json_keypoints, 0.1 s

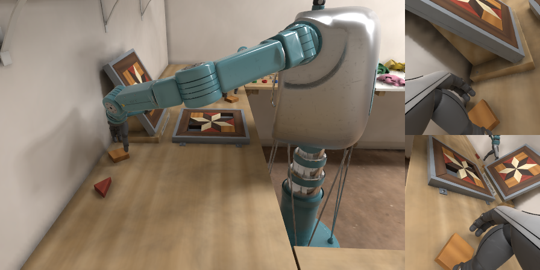R 498 -249 45, 0 0 -100, 27 96 0, 68, tips 15 5 124, 21 88 125, 4 88 125. L 556 470 59, 0 -1 -100, -92 38 0, 68, tips 15 -5 125, 21 -88 125, 4 -88 125. Base. Camera -129 998 519, 48 -74 -47, -84 -54 0
{"right": {"points": [498.1, -248.5, 165.1, 485.7, -291.0, 45.2, 509.7, -206.4, 45.0], "thumb": [14.8, 5.1, 124.4], "index": [21.5, 87.7, 125.2], "middle": [3.6, 88.5, 125.4]}, "left": {"points": [556.5, 471.5, 178.6, 515.3, 487.3, 58.6, 596.5, 453.4, 58.6], "thumb": [14.6, -5.2, 124.8], "index": [21.5, -88.4, 125.5], "middle": [4.2, -88.1, 125.4]}, "base": [0.0, 0.0, 0.000]}

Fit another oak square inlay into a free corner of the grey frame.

{"right": {"points": [498.0, -248.5, 165.0, 485.6, -291.1, 45.1, 509.7, -206.2, 45.0], "thumb": [14.8, 4.9, 124.4], "index": [21.4, 87.9, 125.1], "middle": [3.6, 88.7, 125.4]}, "left": {"points": [569.9, 480.4, 165.6, 528.3, 495.8, 45.7, 611.1, 465.5, 45.5], "thumb": [14.7, -5.9, 124.8], "index": [21.4, -88.6, 125.5], "middle": [4.5, -88.2, 125.4]}, "base": [0.1, -0.1, 0.000]}
